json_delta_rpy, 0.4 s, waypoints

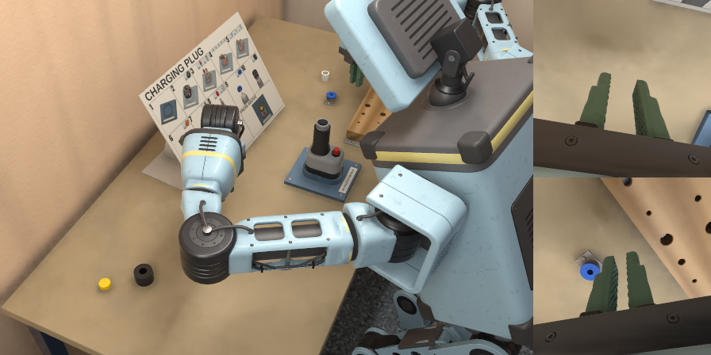R 479 -295 88, -1 -1 -100, -98 19 1, 11. L 479 259 92, 0 0 -100, 11 -99 0, 25. Base. Camera -183 931 1091, 44 -55 -71, -78 -63 0

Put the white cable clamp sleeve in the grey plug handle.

{"right": {"position": {"x": 46.9, "y": -14.6, "z": -6.1}, "rotation": {"roll": 0.0, "pitch": 0.0, "yaw": -0.9}, "grip": 0.42}, "left": {"position": {"x": 2.7, "y": 41.3, "z": -2.1}, "rotation": {"roll": 0.0, "pitch": 0.0, "yaw": 21.4}, "grip": 0.56}, "base": {"forward": 0.2, "left": 0.2, "turn_left": 0.0}}
